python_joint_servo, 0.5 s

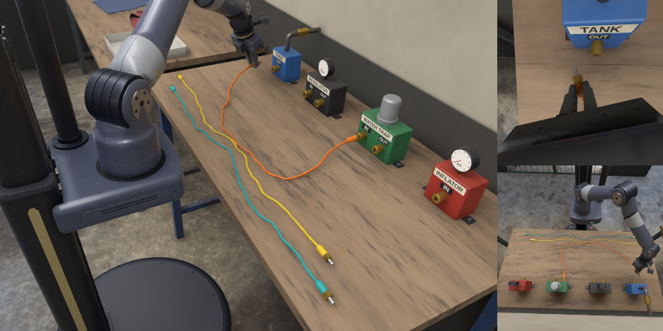R joints -39 62 52 -11 47 29, 601 407 64, 34 10 -93, 29 -96 0, 13. Torso joints 537. Base. Camera -48 -833 673, 36 70 -61, 90 -45 2
arm.servo_j([-0.689, 1.082, 0.911, -0.188, 0.819, 0.499])
arm.gripper.move(0.013)
torso.move(0.537)
base.move(0.000, 0.000, 0.000)

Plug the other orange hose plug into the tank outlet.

arm.servo_j([-0.680, 1.103, 0.907, -0.288, 0.862, 0.818])
arm.gripper.move(0.000)
